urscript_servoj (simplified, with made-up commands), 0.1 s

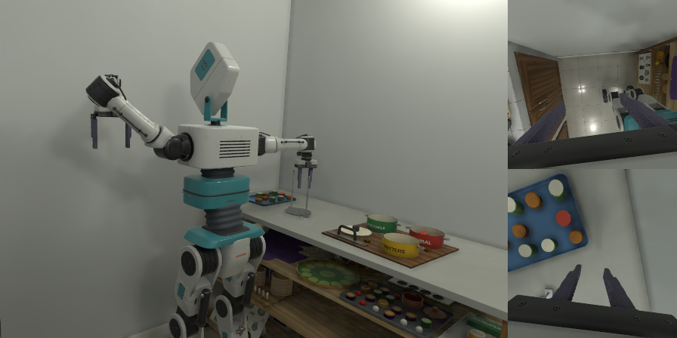R joints 85 105 -92 55 -85 85 -23, 163 -789 102, 0 0 -100, -47 -88 0, 52. L joints 0 126 26 110 133 -97 32, 330 341 361, 0 0 -100, 0 -100 0, 128. Torso joints 396. Base. Camera -1175 1003 527, 70 -70 -15, -70 -71 6
right: servoj([1.4908, 1.8360, -1.6116, 0.9564, -1.4854, 1.4885, -0.3976])
right: rq_move(151)
left: servoj([-0.0087, 2.2067, 0.4547, 1.9244, 2.3222, -1.6876, 0.5558])
left: rq_move(0)
set_torso([0.396])
set_base([0.000, 0.000, 0.0000])

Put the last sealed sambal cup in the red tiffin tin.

right: servoj([1.4920, 1.8433, -1.6112, 0.9630, -1.4845, 1.4855, -0.3978])
left: servoj([-0.0039, 2.2059, 0.4543, 1.9278, 2.3222, -1.6901, 0.5578])
set_base([0.030, 0.002, 0.0734])
